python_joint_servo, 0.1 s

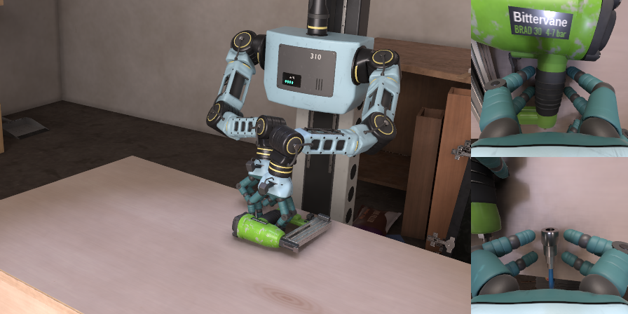R joints 42 -4 -57 80 21 -93 151, 498 72 573, 30 8 -95, -3 -100 -9, 34, tips 18 -25 109, 19 25 110, -19 25 109, -19 -25 110. L joints 57 19 -48 63 51 -90 120, 605 156 593, 10 -11 -99, 2 -99 12, 45, tips 18 33 131, 19 -29 130, -19 -31 130, -19 32 131. Torso joints 427. Camera 2015 886 1324, -81 -48 -33, -52 85 4
right.servo_j([0.741, -0.062, -0.992, 1.389, 0.366, -1.615, 2.628])
right.gripper.move(0.034)
right.move_thumb(0.018, -0.025, 0.109)
right.move_index(0.019, 0.025, 0.110)
right.move_middle(-0.019, 0.025, 0.109)
right.move_ring(-0.019, -0.025, 0.110)
left.servo_j([0.994, 0.333, -0.833, 1.091, 0.895, -1.568, 2.094])
left.gripper.move(0.045)
left.move_thumb(0.018, 0.033, 0.131)
left.move_index(0.019, -0.029, 0.130)
left.move_middle(-0.019, -0.031, 0.130)
left.move_ring(-0.019, 0.032, 0.131)
torso.move(0.427)

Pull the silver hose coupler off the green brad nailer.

right.servo_j([0.742, -0.059, -0.989, 1.410, 0.368, -1.633, 2.631])
right.gripper.move(0.035)
right.move_thumb(0.018, -0.026, 0.109)
right.move_middle(-0.019, 0.026, 0.109)
left.servo_j([1.001, 0.339, -0.826, 1.103, 0.899, -1.584, 2.099])
left.gripper.move(0.052)
left.move_thumb(0.018, 0.032, 0.131)
left.move_index(0.019, -0.037, 0.131)
left.move_middle(-0.019, -0.032, 0.130)
left.move_ring(-0.019, 0.033, 0.131)
